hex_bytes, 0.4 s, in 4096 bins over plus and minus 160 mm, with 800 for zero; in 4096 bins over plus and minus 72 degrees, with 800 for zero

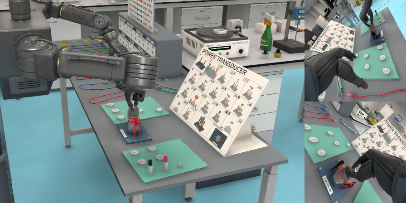R -59 632 1355, 3 100 2, 69 -3 72, 4, tips 9 26 105, 15 48 105, 6 38 53, -8 36 47, -18 35 43. L -142 569 1636, 0 100 -1, -80 1 60, 76, tips 13 5 105, 20 -83 105, 5 -84 105, -8 -34 56, -17 -33 50. Base. Camera 753, 1 41 91, 100 -2 0

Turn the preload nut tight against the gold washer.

800800800800800800FFF800800800800800800800800800800800800800800800800800800800800800108800800800800800800800800800800800800800800800800800800
